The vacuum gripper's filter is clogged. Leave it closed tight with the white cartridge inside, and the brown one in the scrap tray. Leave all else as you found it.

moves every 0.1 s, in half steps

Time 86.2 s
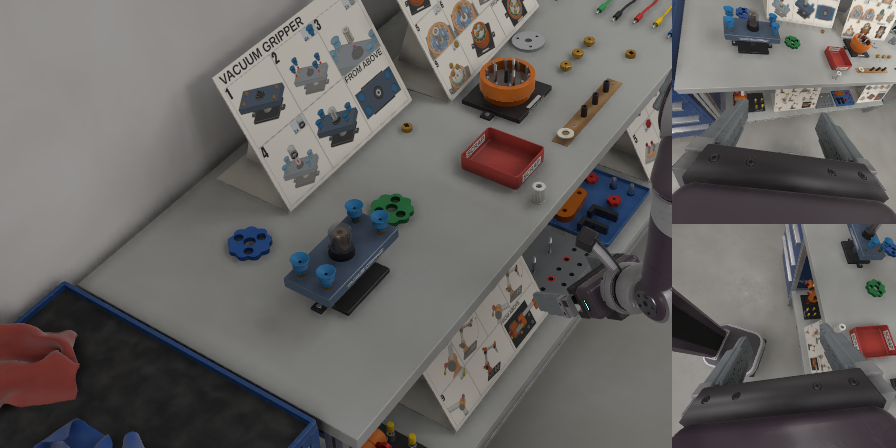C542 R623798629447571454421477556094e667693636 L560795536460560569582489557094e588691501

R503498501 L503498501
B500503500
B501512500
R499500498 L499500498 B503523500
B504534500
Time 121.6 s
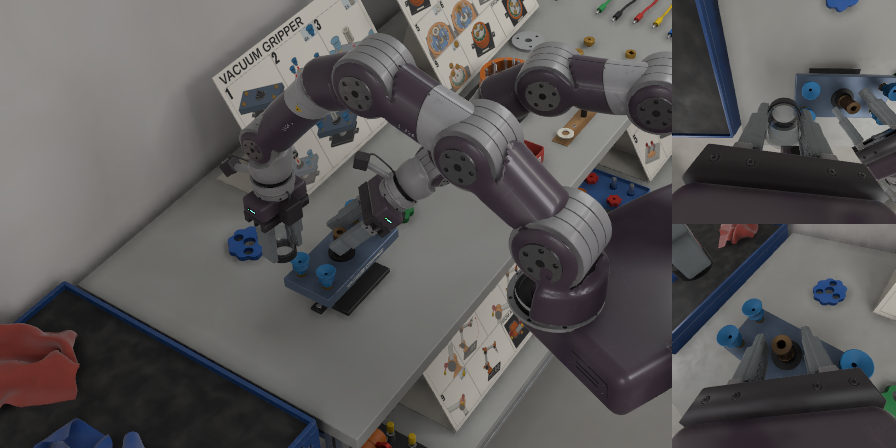C542 R470827601420560493491501600047e560741588 L453811576500600500572500570042e496706547

L503498498
R502498499500500500460
R501500497500500500460
R502500496500500500468
hold
hold
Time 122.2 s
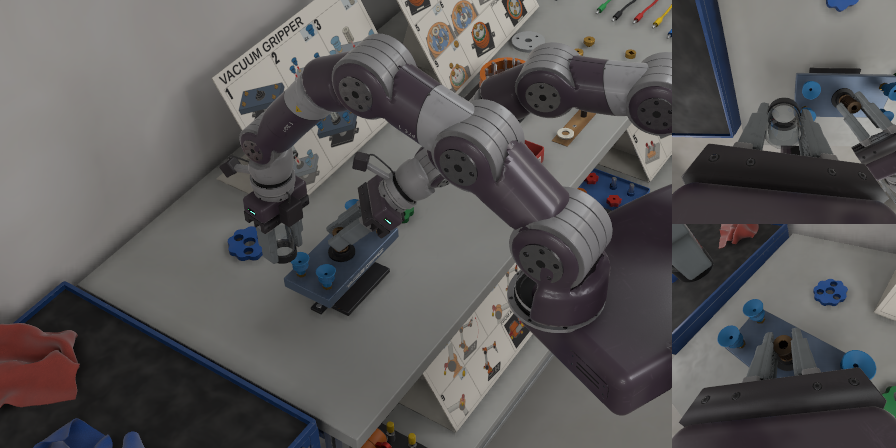C542 R470827601420560493492500600024e559741587 L453811576500600500572500570042e495706547

hold
R503498498
R503488498
R503472498
R503452498
R508440502
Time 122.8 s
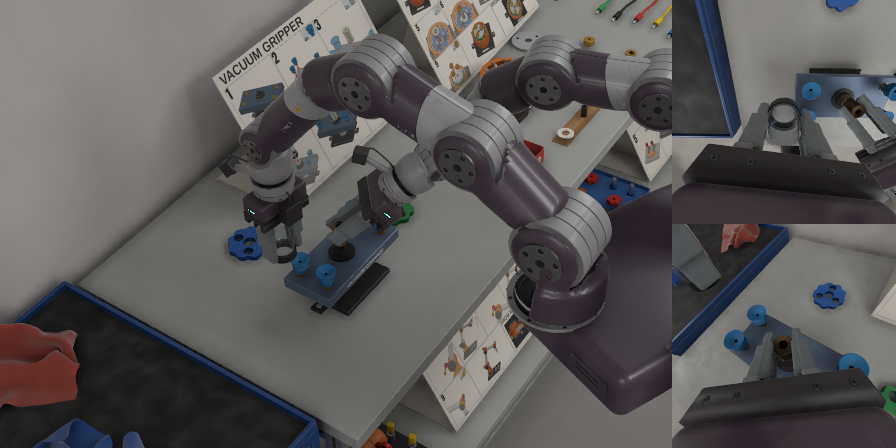C542 R470823601420560493492501600024e560737587 L452811576500600500572500570042e496706547

R529454524500506500500
R552476550500514500500
R570488567500518500500
R578490576500520500500
R582496578500522500500
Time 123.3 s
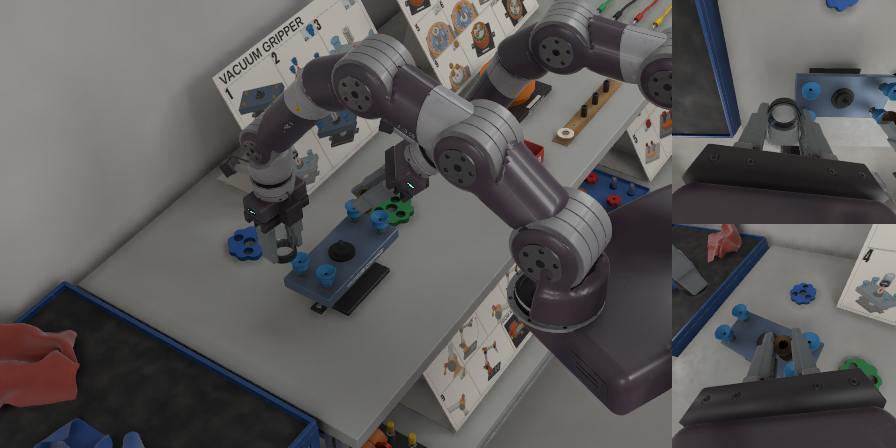C542 R483815614420560503504500600024e566725593 L453811576500600500572500570042e496706547

R582504578502522499500
R582512578502522499500
R580518579500522500500
R579524578500522500500
R581526577500522500500
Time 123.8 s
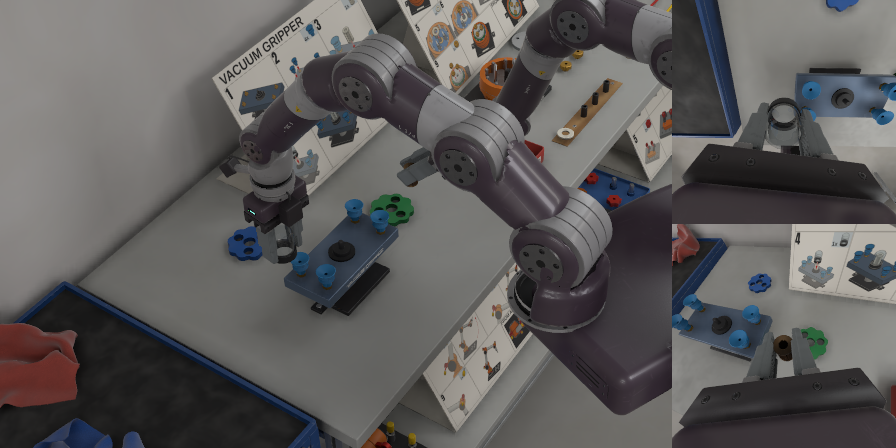C542 R504819635422560518523500597024e575724604 L453811576500600500572500570042e495706547

R581524577500522500500
R581522577502522499500
R583524576502522499500
R581524577500522500500
R581524577500522500500
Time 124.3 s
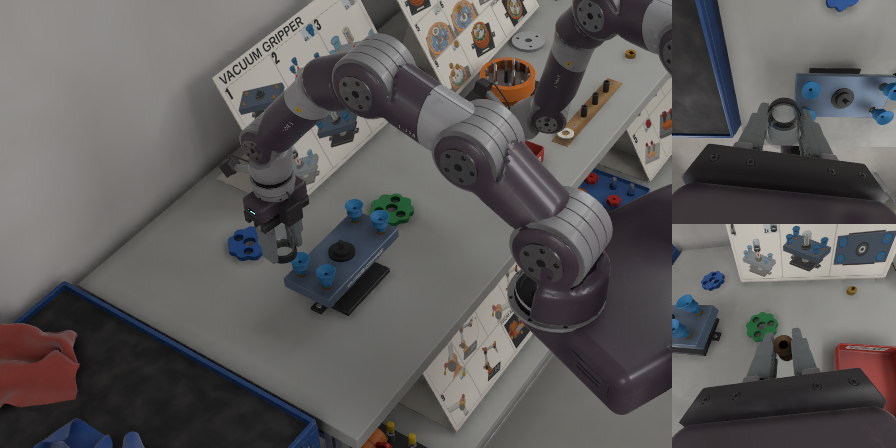C542 R526826655427560533541500591024e586728615 L453811576500600500572500570042e495706547

R580524575502522499500
R582524574502522499500
R579524573500522500500
R569520565500518500500
R556516552500514500500
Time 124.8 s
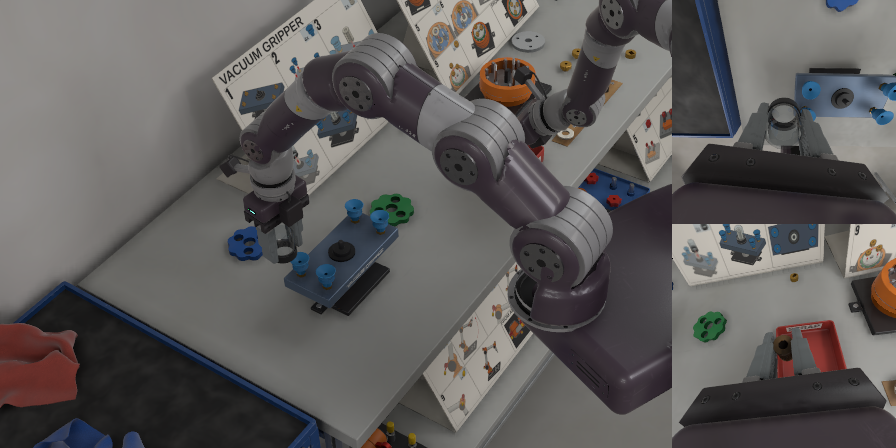C542 R546833674434560545557500582024e597735624 L453811576500600500572500570042e495706547

R534508528502510499500
R513500509
hold
hold
hold
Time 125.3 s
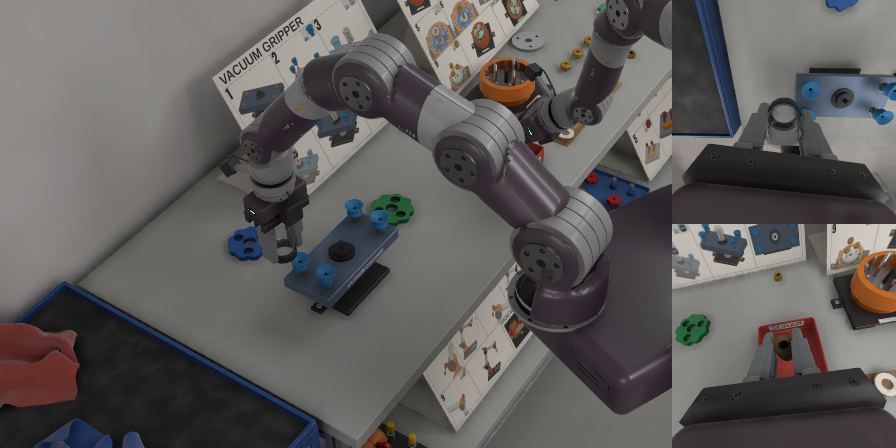C542 R550834678437560549561499580024e599736626 L453811576500600500572500570042e495706547

hold
R502518499
R502538499
R503550498
R503550498
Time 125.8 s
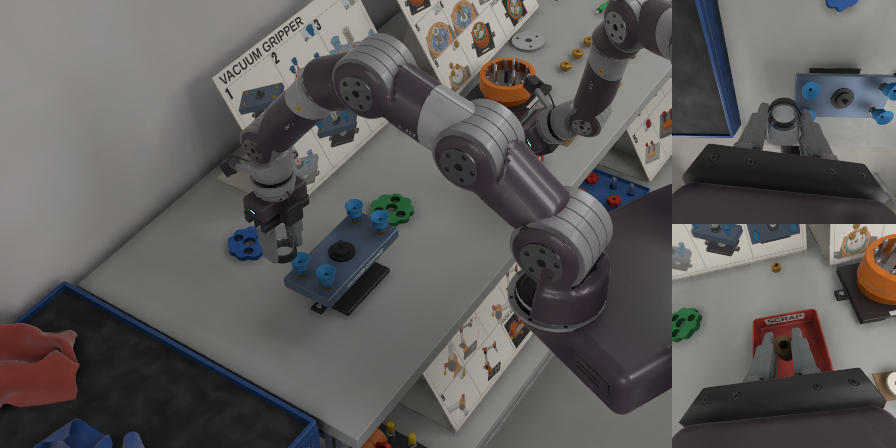C542 R550842678437560548560499580024e599743626 L453811576500600500572500570042e495706547

R502544496500500500500
R502530496
R503514498
R503504498
hold
hold
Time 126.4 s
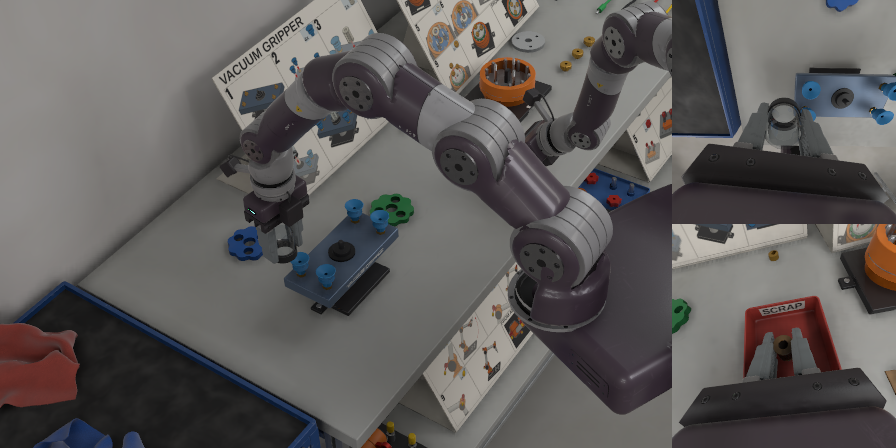C542 R550848678437560549560499580024e599750626 L453811576500600500572500570042e495706547

R502498499500500500523
hold
hold
hold
R507486493
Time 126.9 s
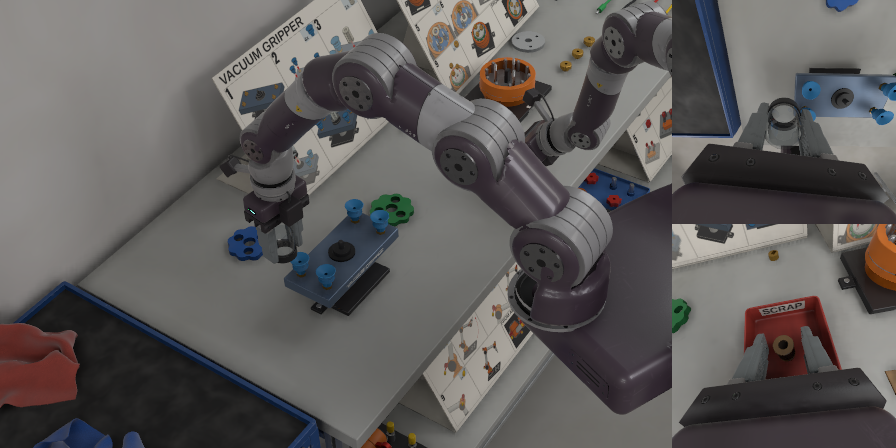C542 R550848678437560548560499580047e599750626 L453811576500600500572500570042e495706547

R519464486
R533452470
R542450450
R549462431497498499500
R551482419497496499500
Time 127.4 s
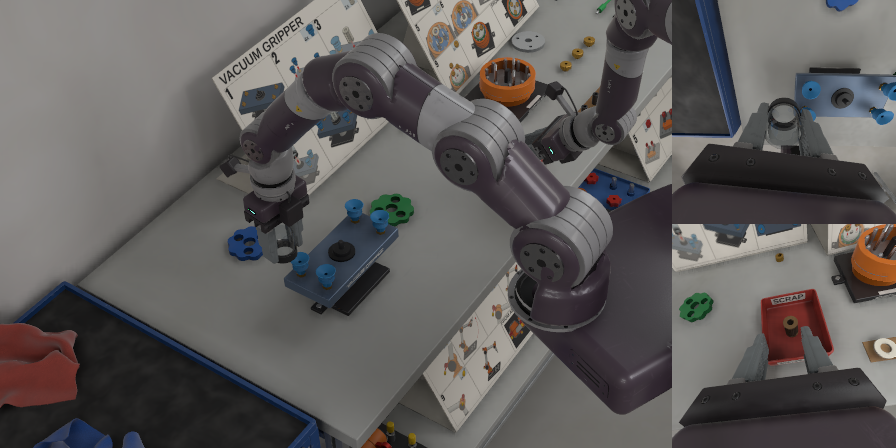C542 R559838668437561548560499580047e602736625 L453811576500600500572500570042e495706547

R552498413497496499500
R551504412497496499500e525496472 Le500502504
R545504418497496499500e534500453 Le499500503
R540504428e534502448 Le499500503
R528502450499498498500e523500465
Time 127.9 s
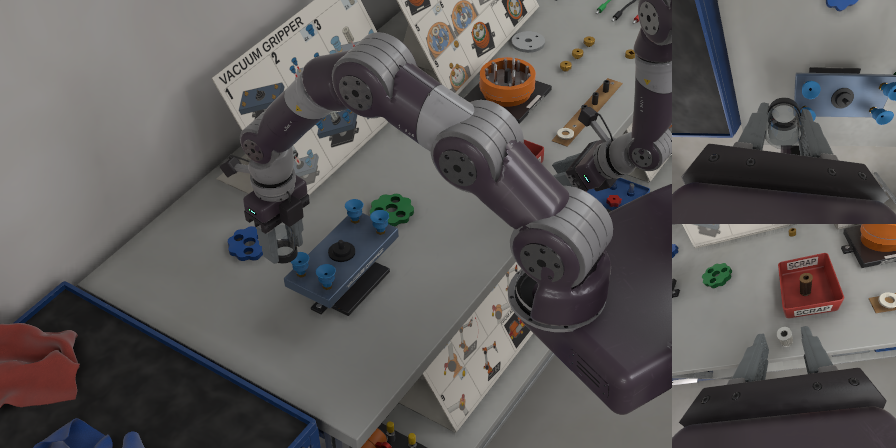C542 R571838647436562546558500581047e610734617 L453811576500600500572500570042e495706547

R514500477e511500484
R504500495e503500498
Re501500502
hold
R497506502
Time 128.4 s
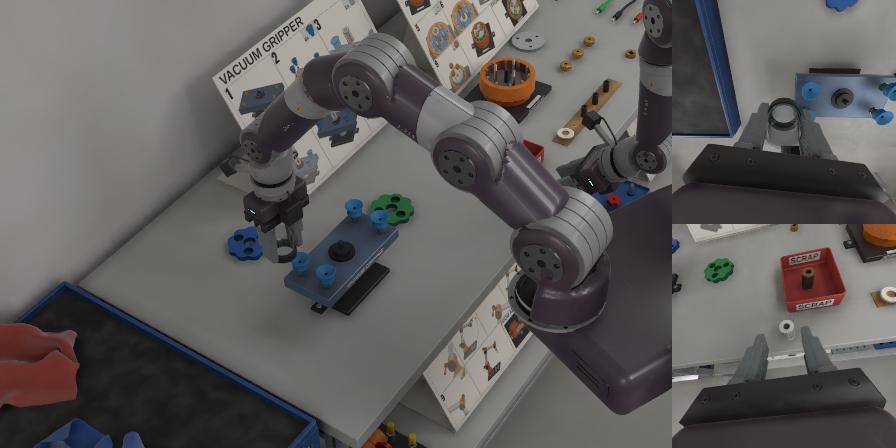C542 R572839644437563545558500582047e611734615 L453811576500600500572500570042e495706547

R486518511e493522493 Le500500500
R475530520e490536487 Le498500501
R471540525e489544486 Le498500501
R473538524e490544487 Le498500501
R480530517499500498500e494536487 Le497502502
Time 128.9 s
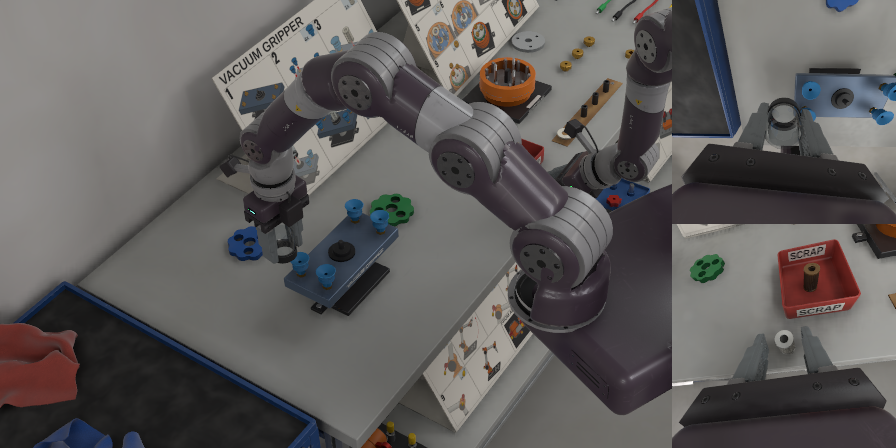C542 R566847650436563545558500582047e608744612 L453811576500600500572500570042e495706547

R487516510e496522493
R497506502500500500500e499510498
R502500499e500504500
Re501502502
hold
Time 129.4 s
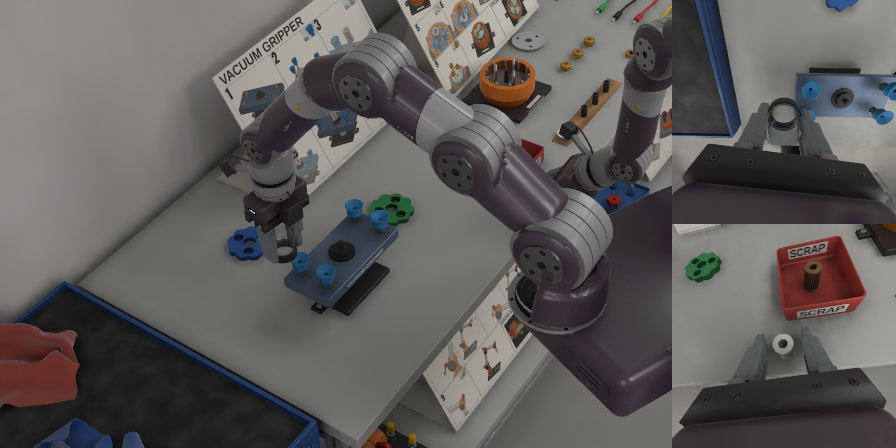C542 R564850651436563544557500582047e608746611 L453811576500600500572500570042e495706547

R502498499500500500460
R502498499500500500460
R501498497500500500468
hold
R502490499
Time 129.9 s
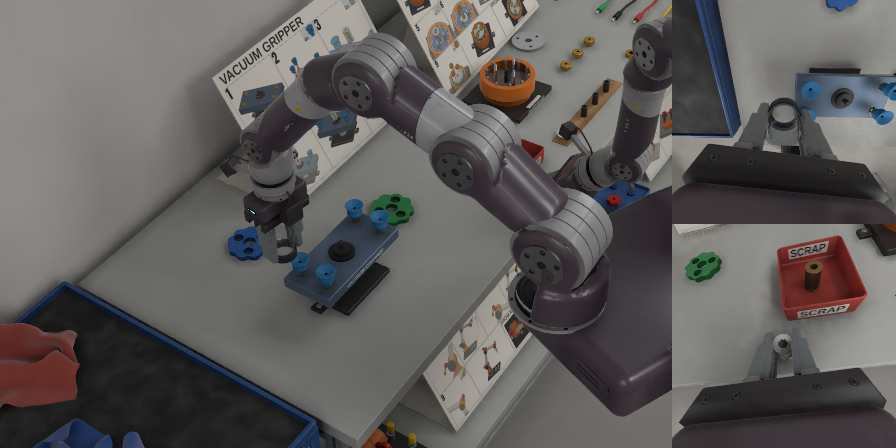C542 R564850651437563544557500582023e608746611 L453811576500600500572500570042e495706547

R503476501
R485466491500496500500
R455464474500490500500
R428462460500484500500
R414460453500480500500
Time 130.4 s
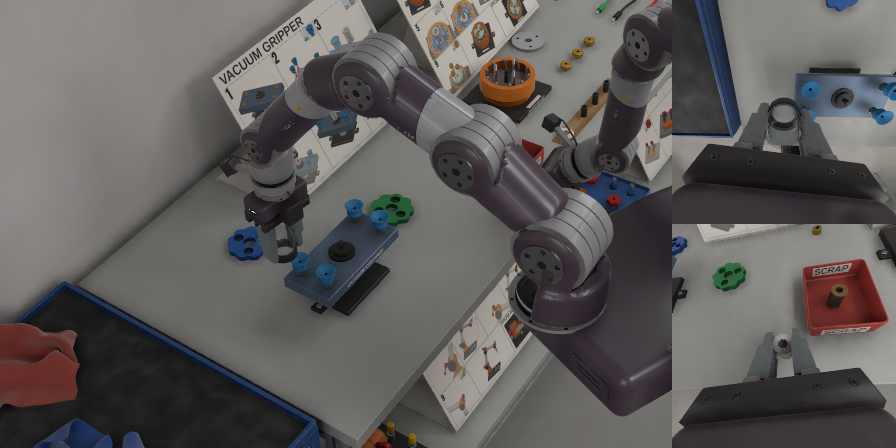C542 R553841646434564539551500586023e603739608 L453811576500600500572500570042e495706547

R410458450499478503500
R409458449498476501500
R409456449500476500500
R409456449501478502500
R407456450499478503500
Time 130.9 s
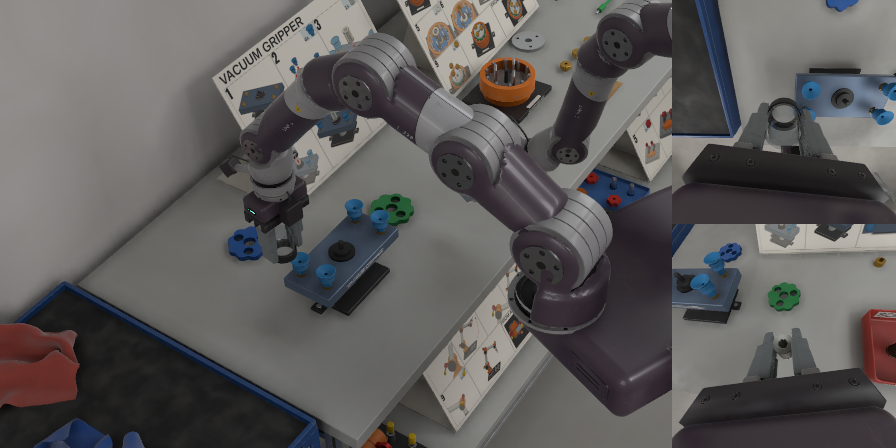C542 R528830632427563525533500594023e591731599 L453811576500600500572500570042e495706547

R409456449498478501500
R409456449500478500500
R409456449500476500500
R410458450498476501500
R410460450498478501500
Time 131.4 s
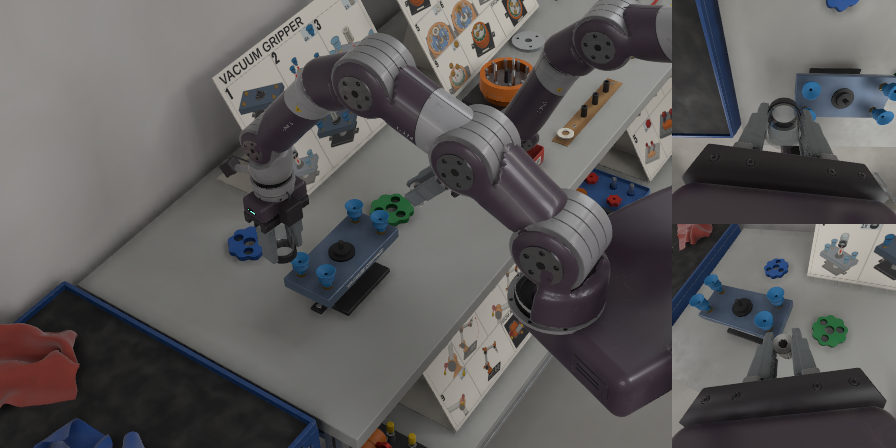C542 R502819619423564510513501599023e581726592 L453811576500600500572500570042e495706547

R408468447501478502500
R405478446501478502500
R405492446499478503500
R408502447498480501500
R422512454500484500500
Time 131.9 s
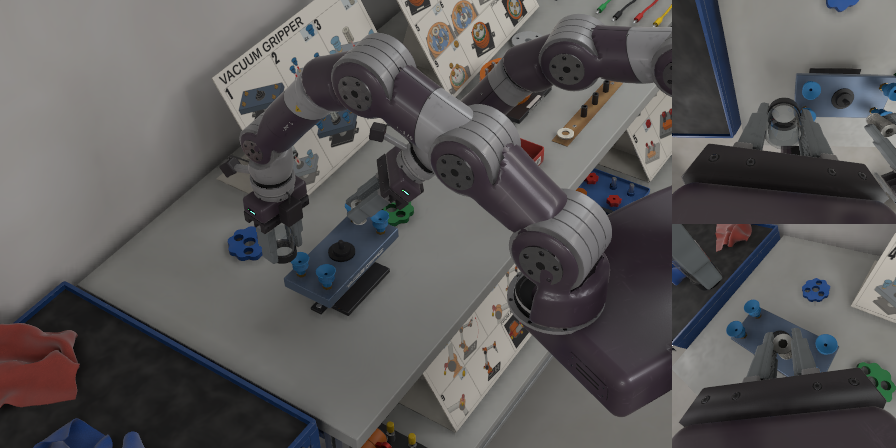C542 R479816606423564496495501600023e568730588 L453811576500600500572500570042e495706547

R445522468501492502500
R471522483
R491510494
hold
hold
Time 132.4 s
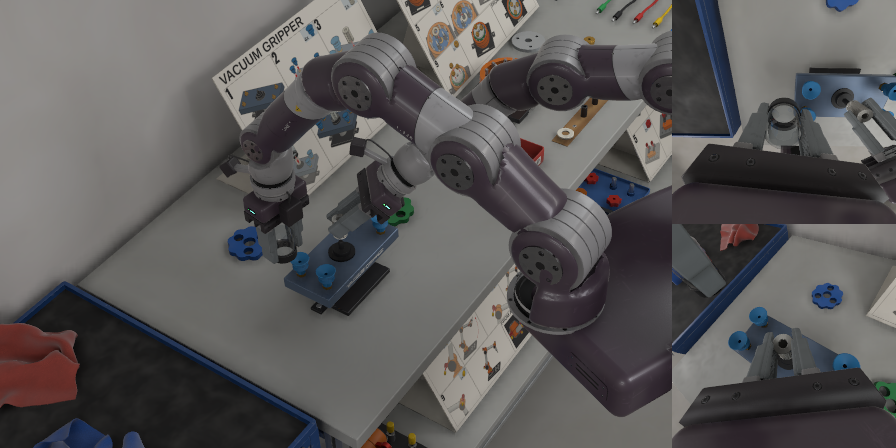C542 R471820601423563493492500600023e563737586 L453811576500600500572500570042e495706547

hold
hold
R502510496
R501518494
R502520496
R503514498
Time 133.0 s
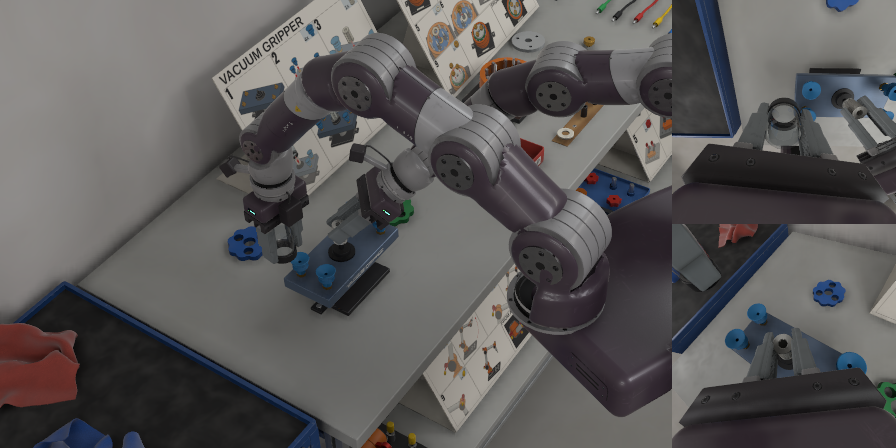C542 R470823601423563493492500600023e563740585 L453811576500600500572500570042e495706547

R504514500
R504514500
R503516498
R503516498
hold
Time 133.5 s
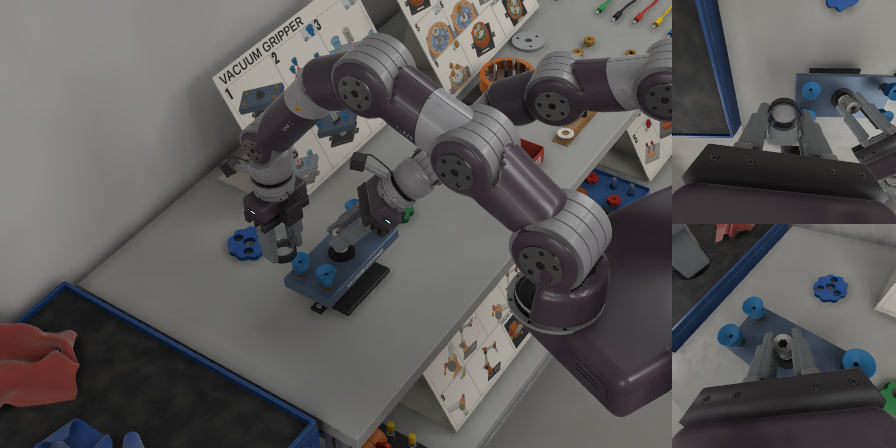C542 R470827601423563493492500600023e563744585 L453811576500600500572500570042e495706547

R504508500
hold
hold
R504508500499500498524
hold
